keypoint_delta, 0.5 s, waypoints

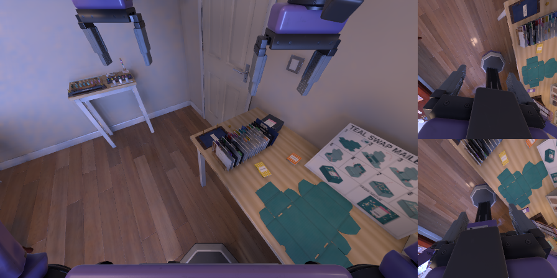R 143 140 270, 0 100 0, 100 0 0, 94. L -205 124 381, 0 100 0, 100 0 0, 94. Base. Head 0 48. Camera 712, 0 74 67, 100 0 0

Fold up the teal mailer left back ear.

R501500499500500500500500501 L502500499499499500499499500 B500500326 E500500
